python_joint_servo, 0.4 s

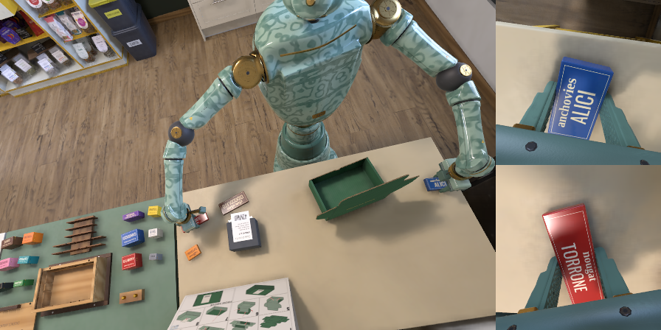R joints 45 74 -66 53 116 -75 -102, 350 -671 12, -1 0 -100, 99 13 -1, 39. L joints 69 34 -80 53 102 -88 120, 564 327 12, -1 0 -100, 97 -26 -1, 50. Torso joints 395. Base. Camera 687 -324 1061, -43 -3 -90, 31 93 -19
right.servo_j([0.781, 1.293, -1.149, 0.923, 2.019, -1.306, -1.775])
right.gripper.move(0.039)
left.servo_j([1.201, 0.593, -1.403, 0.929, 1.774, -1.531, 2.098])
left.gripper.move(0.050)
torso.move(0.395)
base.move(0.000, 0.000, 0.000)

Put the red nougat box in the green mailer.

right.servo_j([0.778, 1.314, -1.149, 0.956, 2.020, -1.309, -1.758])
right.gripper.move(0.037)
left.servo_j([1.207, 0.597, -1.403, 0.938, 1.780, -1.542, 2.106])
left.gripper.move(0.046)
